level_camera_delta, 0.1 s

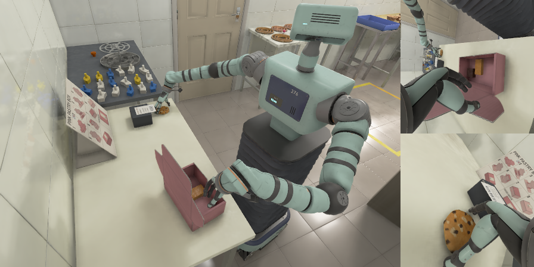R -202 855 1176, -2 100 -3, -59 -4 -80, 81, tips 13 -20 98, 17 95 102, 4 99 100. L 58 647 401, -39 88 -26, 10 -24 -97, 32, tips 13 -17 104, 18 -62 105, 4 -62 105. Base. Camera 871, 3 67 74, 100 -5 0

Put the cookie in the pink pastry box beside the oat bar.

R499505499500500500500t500499500i500503497m500500500 L501500500500500500501t500500500i500500500m500499499 B500500500
